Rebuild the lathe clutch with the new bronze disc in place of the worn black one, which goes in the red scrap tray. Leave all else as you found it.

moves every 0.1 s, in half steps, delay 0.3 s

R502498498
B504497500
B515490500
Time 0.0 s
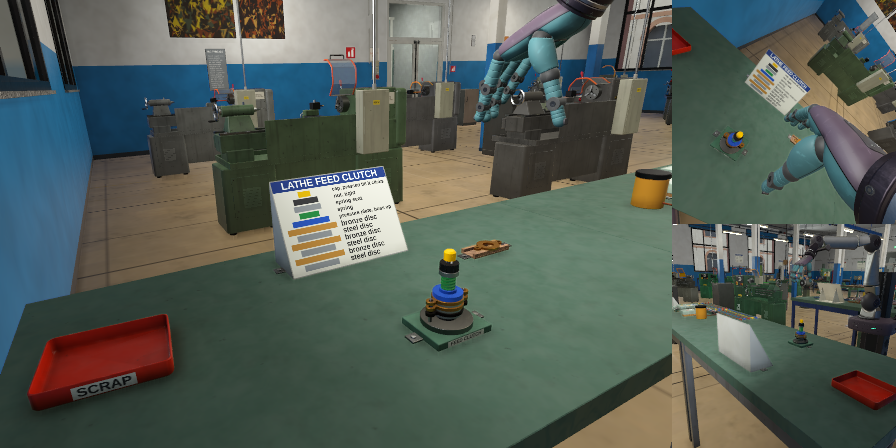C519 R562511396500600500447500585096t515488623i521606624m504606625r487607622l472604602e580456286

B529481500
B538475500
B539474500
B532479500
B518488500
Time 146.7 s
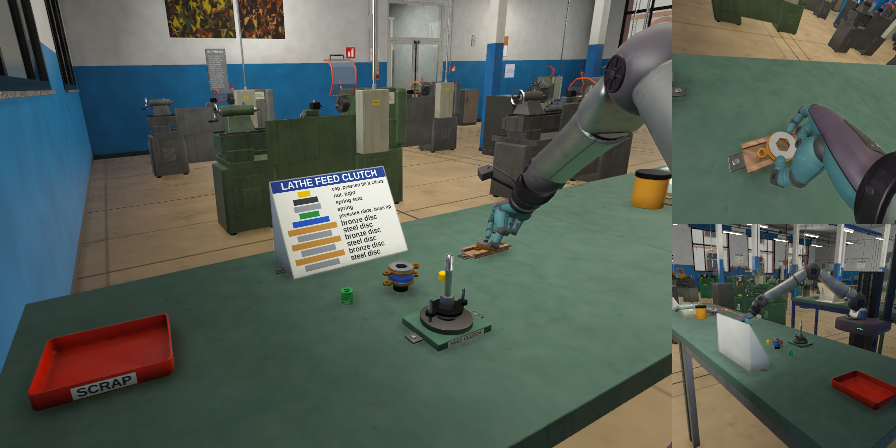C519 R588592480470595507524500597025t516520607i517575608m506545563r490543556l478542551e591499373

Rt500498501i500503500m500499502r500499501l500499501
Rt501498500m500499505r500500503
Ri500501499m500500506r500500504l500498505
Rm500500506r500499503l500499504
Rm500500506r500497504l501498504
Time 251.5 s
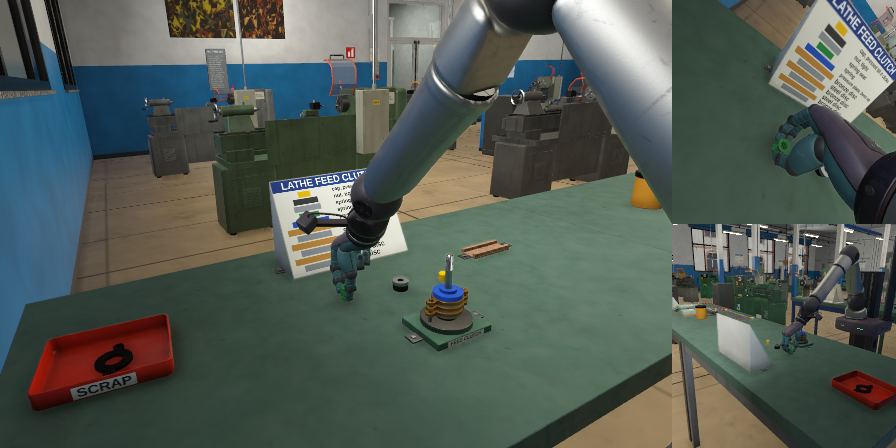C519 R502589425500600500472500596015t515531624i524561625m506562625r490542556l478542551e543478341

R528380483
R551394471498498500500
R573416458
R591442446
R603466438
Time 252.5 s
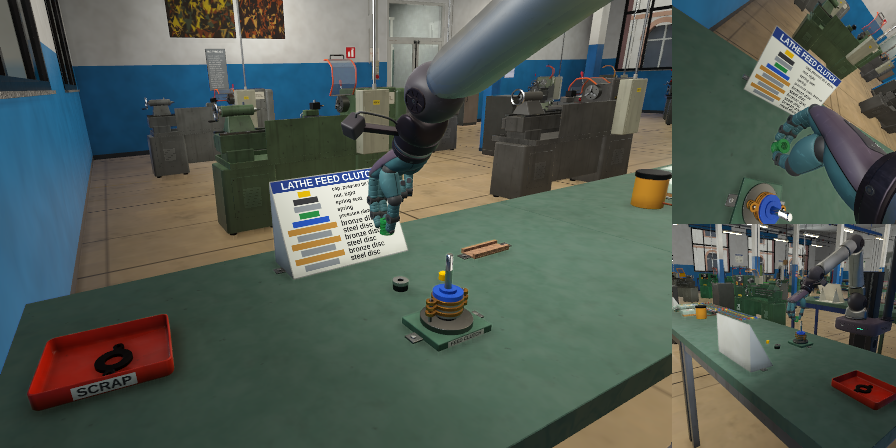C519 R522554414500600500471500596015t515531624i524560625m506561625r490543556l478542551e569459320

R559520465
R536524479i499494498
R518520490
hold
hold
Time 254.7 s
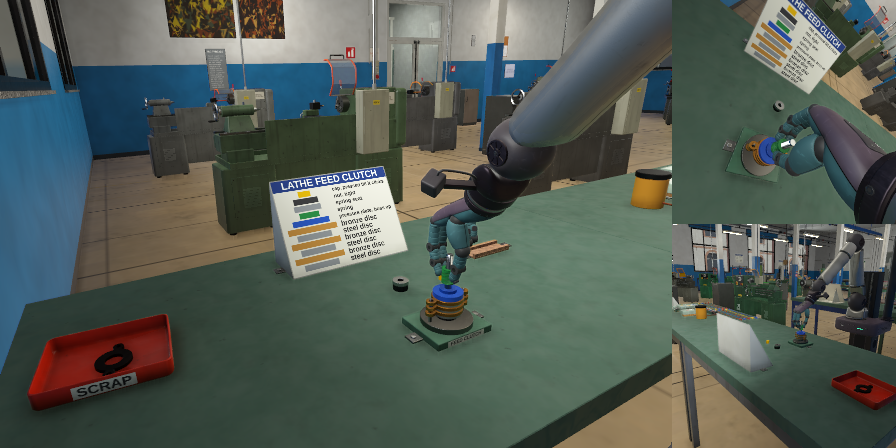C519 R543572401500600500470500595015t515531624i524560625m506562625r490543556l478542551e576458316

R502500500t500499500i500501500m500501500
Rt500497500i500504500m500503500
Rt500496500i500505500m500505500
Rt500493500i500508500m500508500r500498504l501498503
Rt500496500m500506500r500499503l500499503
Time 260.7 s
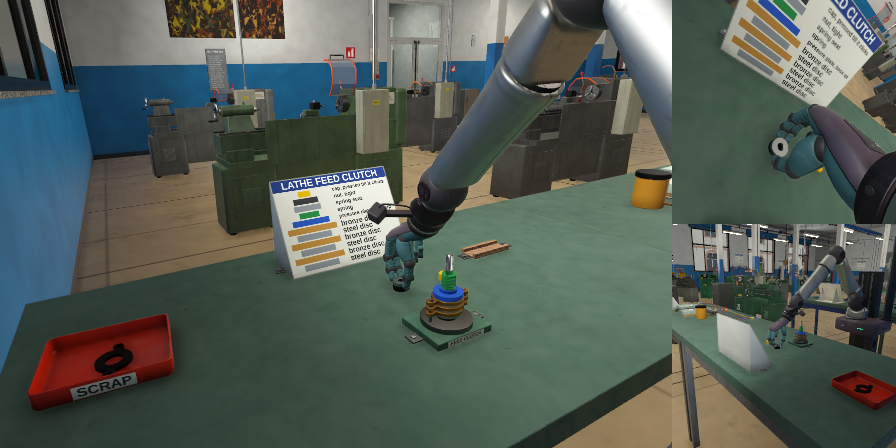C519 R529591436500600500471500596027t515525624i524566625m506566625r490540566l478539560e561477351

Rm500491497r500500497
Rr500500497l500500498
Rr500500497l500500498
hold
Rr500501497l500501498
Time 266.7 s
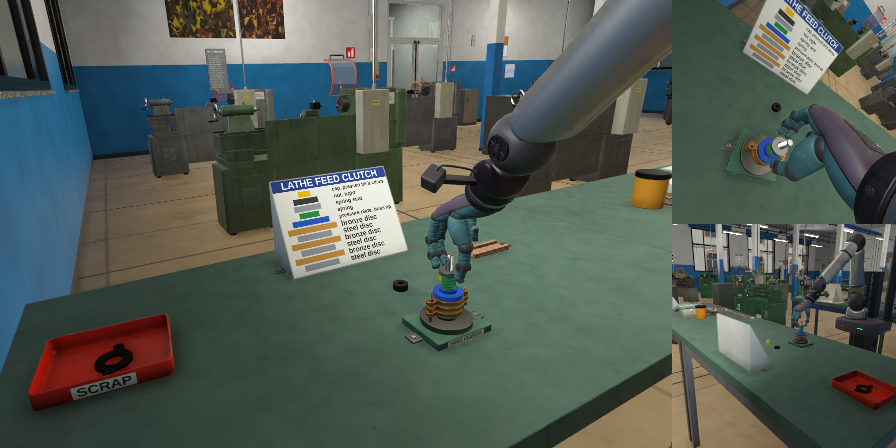C519 R543569401500600500471500596040t515519624i523574625m506574625r490541566l479540559e576457314

R496422512500498500500t500503500i500499500m500499500
R489434530500496500500t501509499i500497500m500496499r500500498l501501499
R481458558500492500500t500503500i500499500m500498500r500500499l501500500
R468478587500490500500t500497500m500501500r500500501
R462496609500488500500l500500501e482522602
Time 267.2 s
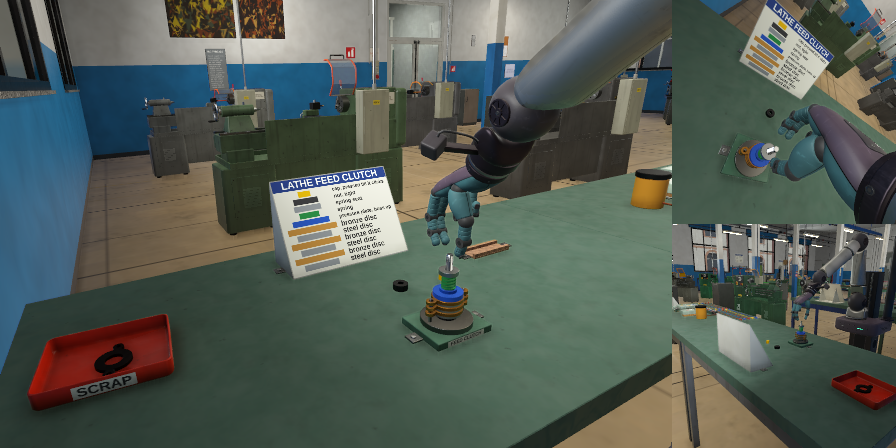C519 R543558402500600500471500596037t515521624i523573625m506574625r490540566l478539559e578456309

R455510621500486500500
R459528617500486500500
R464550603502486502500
R470572581502488502500
R481592556502488502500
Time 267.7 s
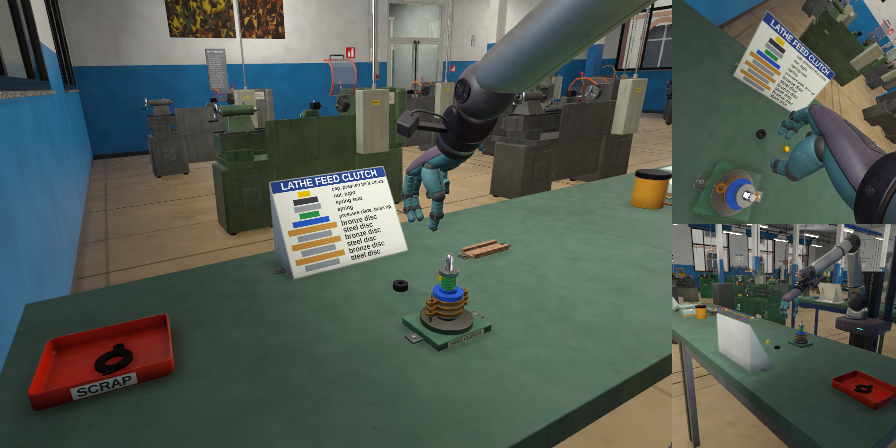C519 R535555422501600500463501593038t515520624i524573625m506574625r490540566l479539560e575459322

R487604532502490500500
R496610516502490500500
R498606504502492500500
R502594500500494500500
R502572496500496502500
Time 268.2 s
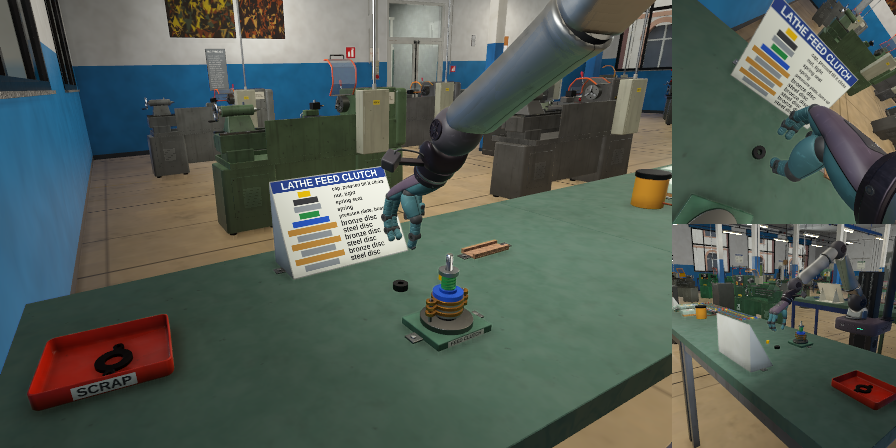C519 R530572436500600500455500589038t515520624i524573625m506574625r490540566l479539560e573469344

R502542498
R502520498
hold
hold
hold
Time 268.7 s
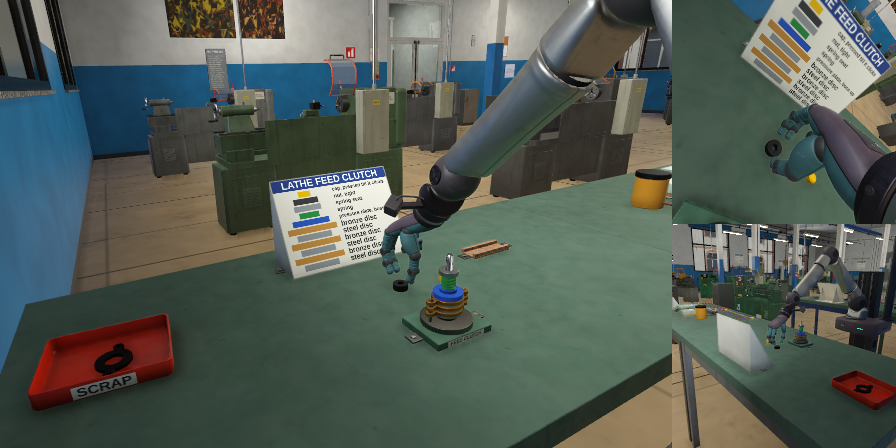C519 R530588436500600500452500588038t515520624i524573625m506574625r490540566l479539560e574476354

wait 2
R500508500500498498500
R500518500
R500524500
R500522500
R500514498
R500508498
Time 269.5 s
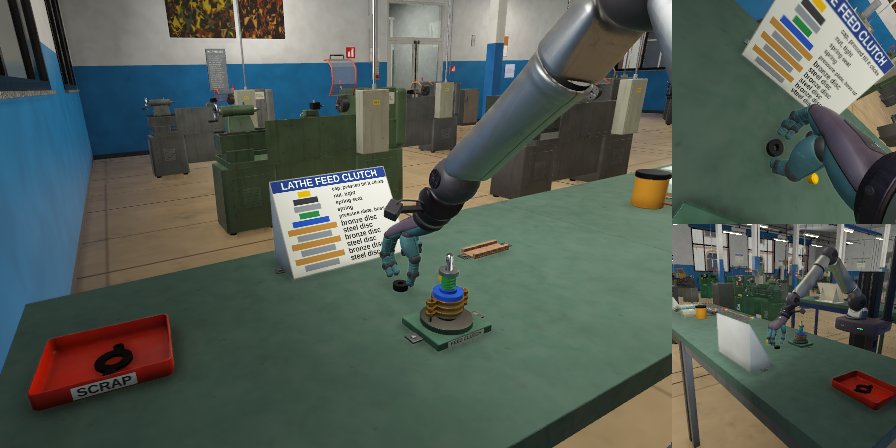C519 R530589436500600500451500587038t515520624i524573625m506574625r490540566l479539560e574477355

hold
hold
Rt500505500i500496500m500496500
hold
Ri500496500m500496500
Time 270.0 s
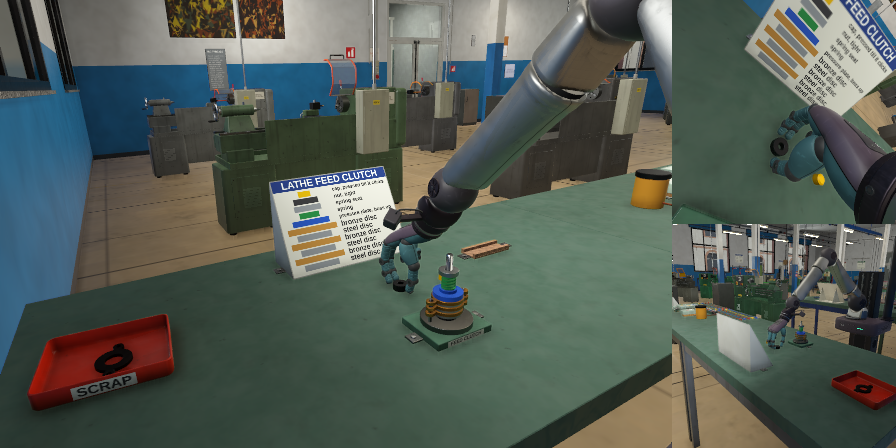C519 R529593436501600500451500587038t515520624i524573625m506574625r490540566l479539560e573479357

Rt500503500i500496500m500496500
Rt500503500i500496500m500496500
Rt500503500i500496500m500496500
Rt500499500i500501500m500496500
Rt500502500i500499500m500499500
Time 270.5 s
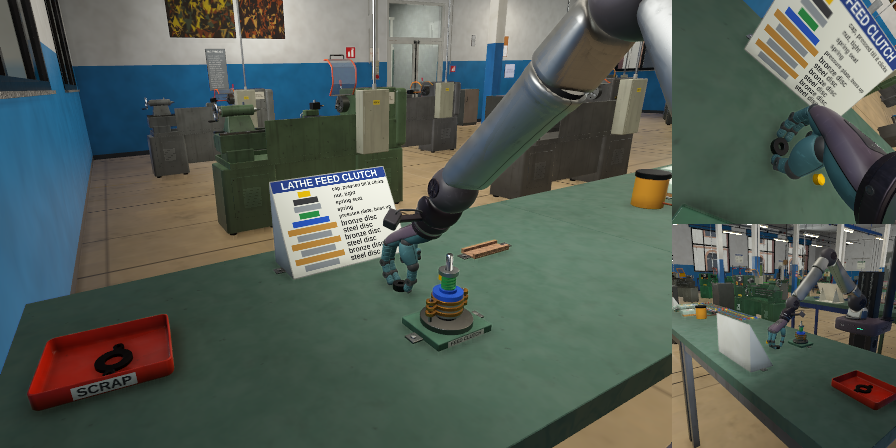C519 R529593436501600500451500587028t515525624i524568625m506569625r490540566l479539560e573479357

Rt501511498i499496499m500497499r500500498l500500498
R502500498t501515497i499494499m500496498r500500497
Rt501511497r500500497l501500497
Rt501511497i499494498m500495498r500500497
Rm500494498r500500497l501501497
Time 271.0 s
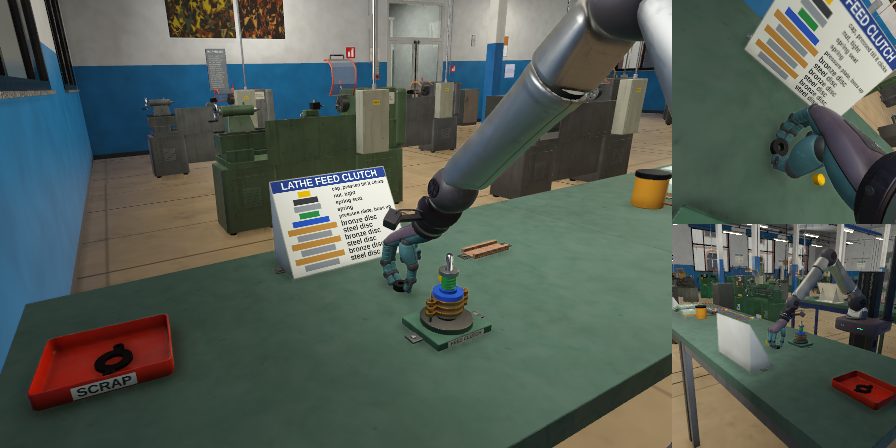C519 R529593436501600500451500587025t515526624i524566625m506566625r490540566l479539559e573479357

Rr500500497
Rt500512497r500500497l500500498
Ri500494499r500501497l500500498
Rt500513497l500500498
Ri499493498r500501498l500501498
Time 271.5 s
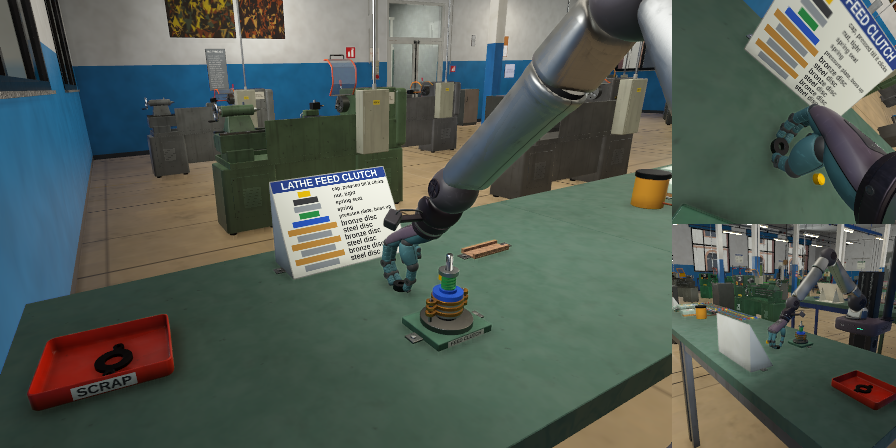C519 R530593436501600500451500587023t515527624i523566625m506566625r490540561l479540555e573479357

Rt501513496m500493497r500501498
R502488500500496500500t501514496l500501499
R502470500500488500500r499501499l500501499
R502440500500476500500t502515496r499501499
R502406498500462502500i499493498
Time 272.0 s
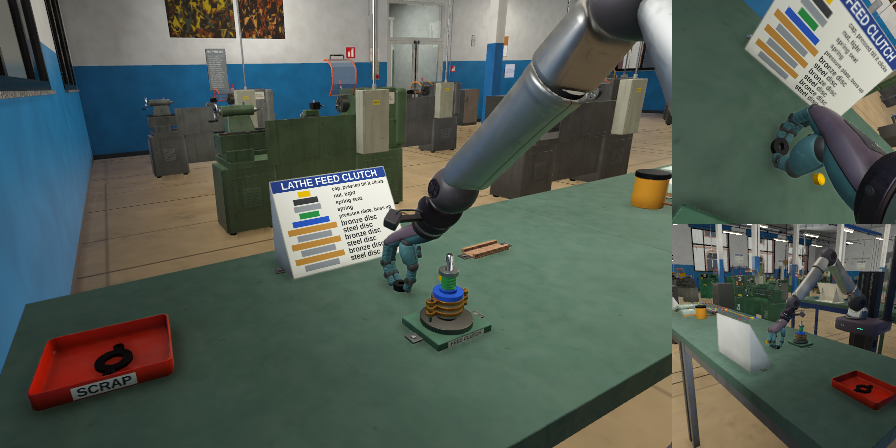C519 R530593436501600500451500587023t515527624i524565625m506566625r490541557l479541552e573479357

R502380496500448502500t502516495i499492498m500493497r500501499
R504362492500438502500t501517495
R508364480500430500500
R515376462500424500500m499492497
R523400441500418500500
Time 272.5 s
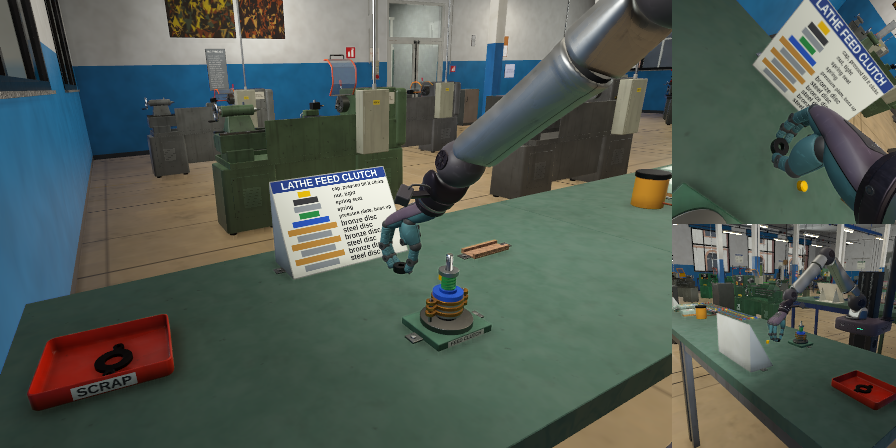C519 R529580436501600500436501577023t515528624i524565625m506565625r490543556l478542551e585477355

R532424419500416502500
R538452401500416502500
R543474387498416502500
R543488383498418500500
R543498387498424500500
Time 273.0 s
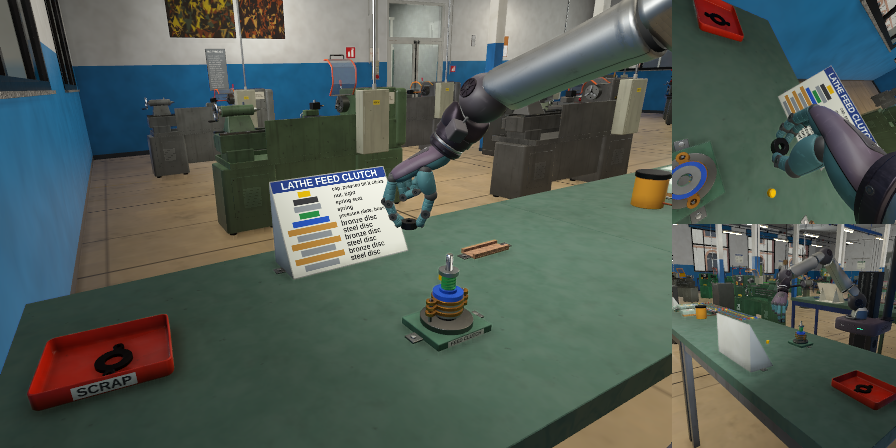C519 R533557428501600501406501533022t515528624i524565625m506566625r490543556l478542551e603476351

R536508405498438500500
R526524429498454500500
R515530454498472500500
R507526476
R504514490498494500500
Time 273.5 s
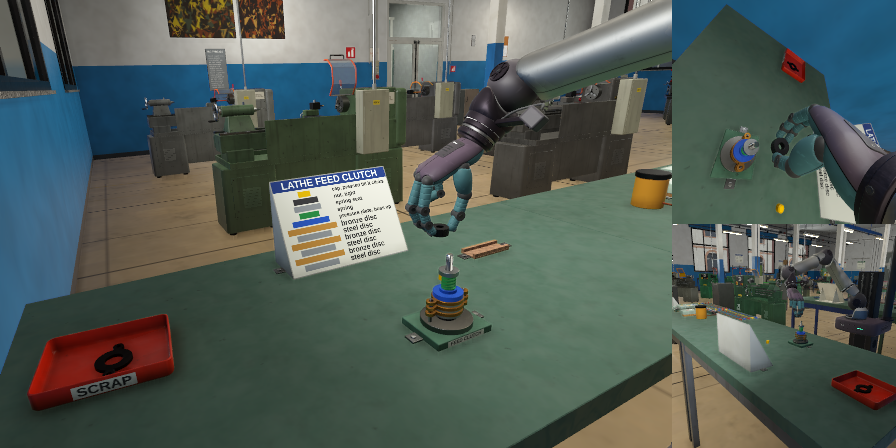C519 R541554407500600501402501479022t515528624i524565625m506566625r490543556l478542551e614476345

R502506496
hold
hold
hold
hold
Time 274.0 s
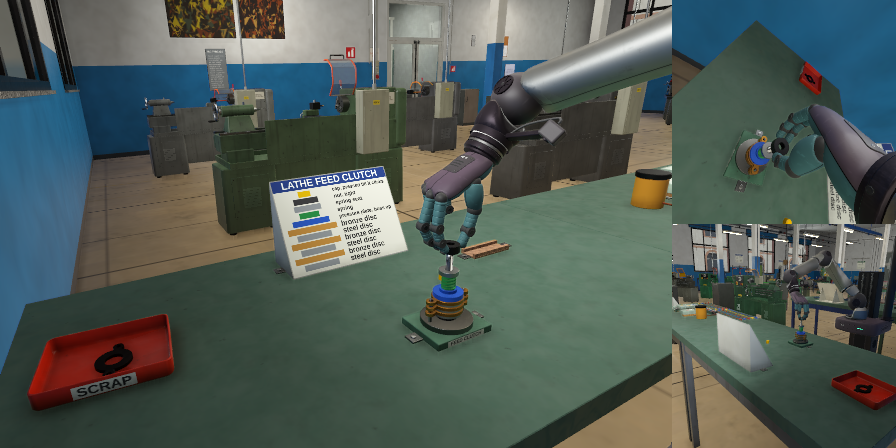C519 R543559401500600500406500467022t515528624i524565625m506566625r490543556l478542551e616477346

R500504496
R500508496
R500512496
R500514498
R500516498
R500518498
R500520498
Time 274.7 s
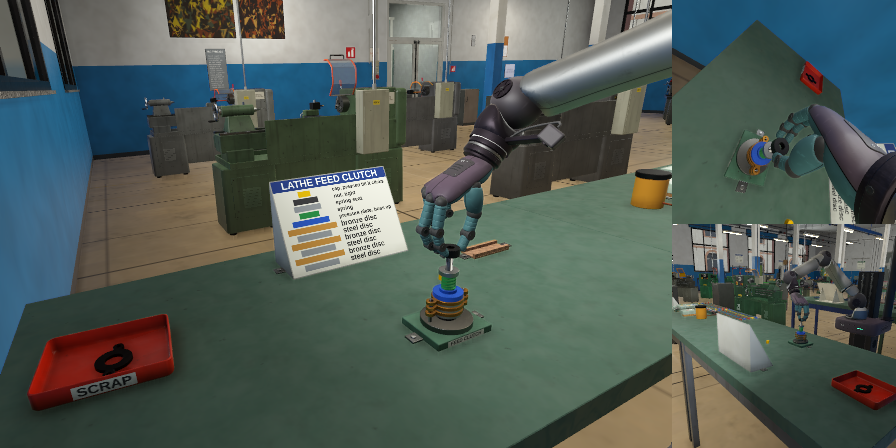C519 R543560401500600500406500467022t515528624i524565625m506566625r490543556l478542551e616478346

R500518498
R502512498
hold
hold
R500500498t501512497i499494498m500494498
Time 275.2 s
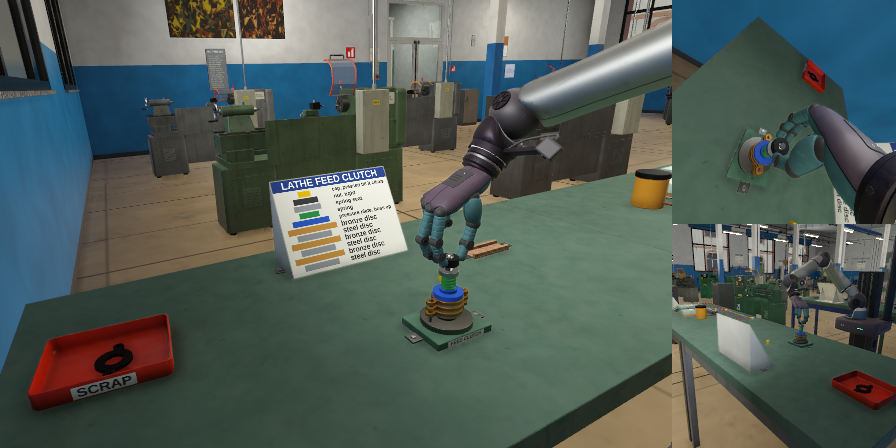C519 R543564401501600500406500467022t515528624i524565625m506566625r490543556l478542551e616479348

R498498498500502500500t500504499i500498499m500498499
R494500490t500499500i500501500m500501500
R488502480t500497500i500503500m500503500
R481502468t500497500i500504500m500504500
R473500461
R465498467
R457498477t501506499
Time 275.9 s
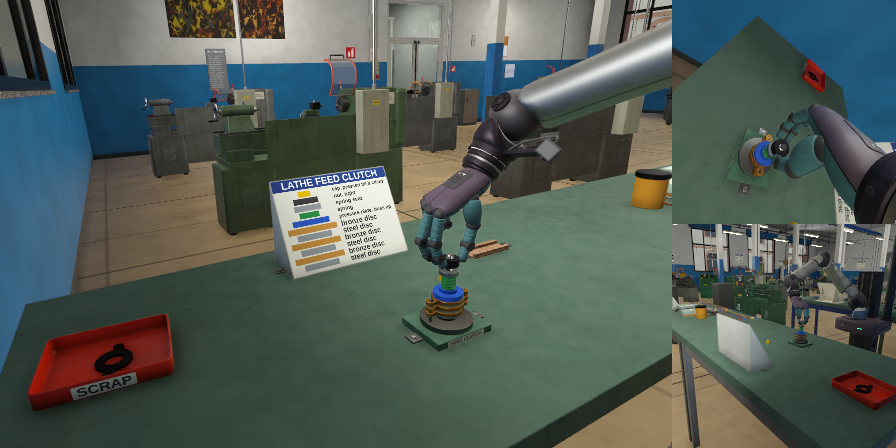C519 R543565400500600500405500468028t515524624i524566625m506567625r490543556l478542551e616479348

R454498497t500509498
R458500517t497510498
R473500533t495508499
R491500544
R513500540t496500500
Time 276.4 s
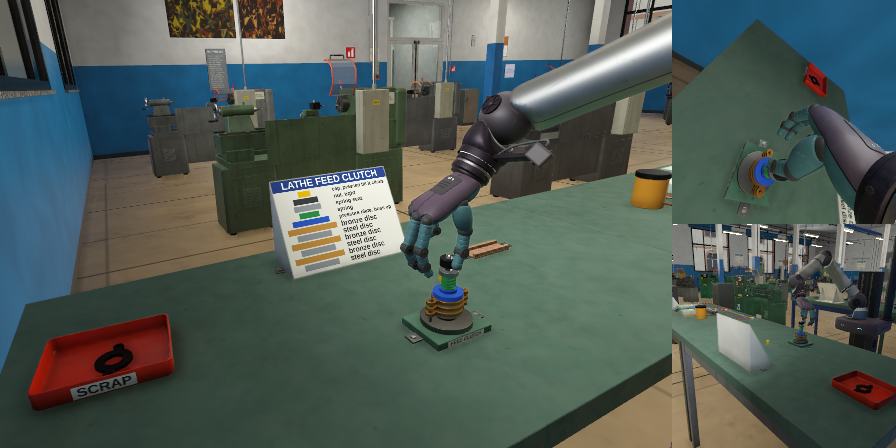C519 R536565395501600500405500468035t519520624i524569625m506570625r490543556l478542551e614477347

R527500531
R540500515t498495501
R544500499t500493501
R540500479t501490502
R529502463t504490502
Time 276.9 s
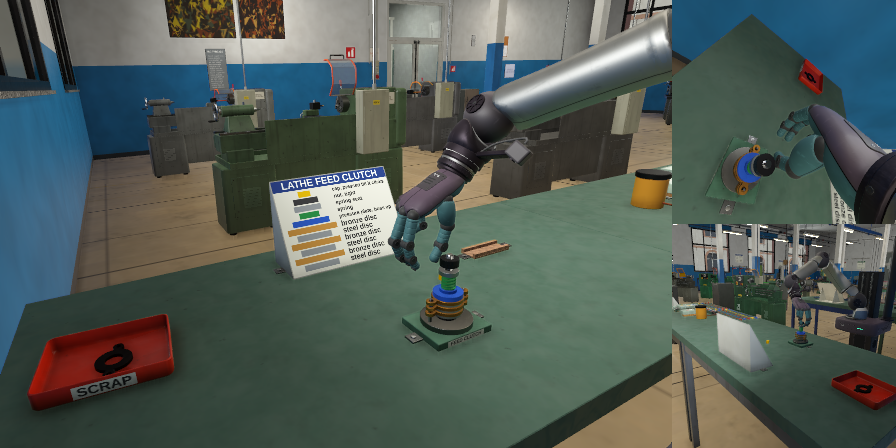C519 R534565402500600500405500468024t513531622i524569625m506570625r490543556l478542551e612480352

R511500452t508493502
R491500452t510499501
R471500463t509503500
R459500477t506507500
R456500497t502508499
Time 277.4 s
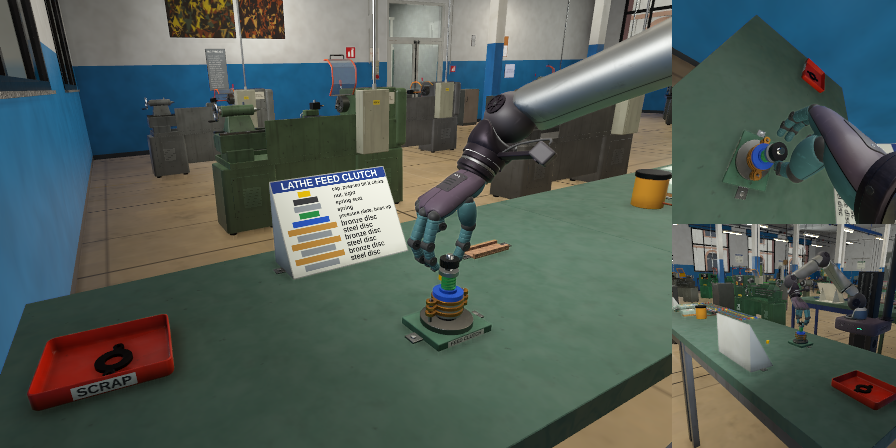C519 R541565400500600500405500468038t509517624i524569625m506570625r490543556l478542551e615479348

R462500515t499508499
R475500531t496506499
R491500542t494504500
R513500540t492501500
R529500533t492497501
